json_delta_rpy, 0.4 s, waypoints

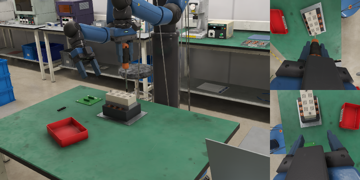R 514 -235 163, 32 46 -83, 92 -37 15, 76. L 587 -50 258, 3 1 -100, -65 76 -1, 31. Base. Camera 1668 281 560, -90 -25 -36, -25 97 -5

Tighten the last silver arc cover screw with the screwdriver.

{"right": {"position": {"x": 0.0, "y": -0.1, "z": -0.8}}, "left": {"position": {"x": -6.7, "y": -14.1, "z": 0.0}, "rotation": {"roll": -1.4, "pitch": 0.7, "yaw": 48.6}, "grip": 0.00}, "base": {"forward": 0.8, "left": 0.5, "turn_left": 0.0}}
